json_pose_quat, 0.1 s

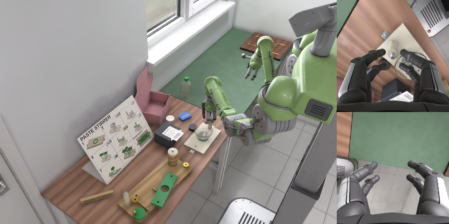R 386 -501 269, 24 -24 -94, 27 -91 30, 66, tips 19 -41 147, 18 41 147, -18 41 147, -18 -41 146. L 474 -157 103, 0 0 -100, -70 71 0, 31, tips 19 23 146, 18 -24 147, -18 -23 147, -18 24 146. Base. Camera -28 1017 1275, 41 -62 -67, -83 -56 0
{"right": {"position": [0.386, -0.501, 0.269], "rotation": [0.139, 0.973, 0.154, 0.103], "gripper": 0.066, "thumb": [0.019, -0.041, 0.147], "index": [0.018, 0.041, 0.147], "middle": [-0.018, 0.041, 0.147], "ring": [-0.018, -0.041, 0.146]}, "left": {"position": [0.474, -0.157, 0.103], "rotation": [0.000, -0.380, 0.925, -0.001], "gripper": 0.031, "thumb": [0.019, 0.023, 0.146], "index": [0.018, -0.024, 0.147], "middle": [-0.018, -0.023, 0.147], "ring": [-0.018, 0.024, 0.146]}, "base": [0.000, 0.000, 0.000]}

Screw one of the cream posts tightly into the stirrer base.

{"right": {"rotation": [0.140, 0.973, 0.154, 0.103], "thumb": [0.019, -0.041, 0.146], "middle": [-0.018, 0.042, 0.147]}, "left": {"position": [0.469, -0.153, 0.104], "rotation": [-0.002, -0.556, 0.831, -0.001], "gripper": 0.023, "thumb": [0.019, 0.020, 0.146], "index": [0.018, -0.019, 0.146], "middle": [-0.018, -0.019, 0.147], "ring": [-0.018, 0.021, 0.146]}}
